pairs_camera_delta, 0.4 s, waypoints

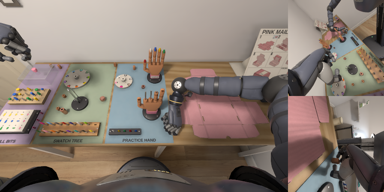R 103 158 593, -53 63 56, 37 77 -52, 14, tips 17 26 106, 17 67 107, 6 44 73, -10 40 66, -21 39 59. L -410 -115 399, 0 56 83, -100 8 -5, 14, tips 17 -26 106, 17 -68 108, 7 -44 74, -10 -40 66, -21 -39 60. Base. Head 0 56. Camera 591, 0 -56 -83

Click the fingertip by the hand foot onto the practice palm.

R: position x=+0 y=+2 z=+3 rotation rx=-0.1 ry=-0.6 rz=-0.6 grip=-3 thumb thumb_x=+0 thumb_y=+2 thumb_z=+0 index index_x=+0 index_y=-2 index_z=+0 middle middle_x=+0 middle_y=+0 middle_z=-3 ring ring_x=+0 ring_y=+0 ring_z=-3 little little_x=+0 little_y=+0 little_z=-3 | L: position x=+0 y=+0 z=+0 grip=+1 thumb thumb_x=+0 thumb_y=+0 thumb_z=+0 index index_x=+0 index_y=+0 index_z=+0 middle middle_x=+0 middle_y=+0 middle_z=+0 ring ring_x=+0 ring_y=-1 ring_z=+0 little little_x=+0 little_y=+0 little_z=+0
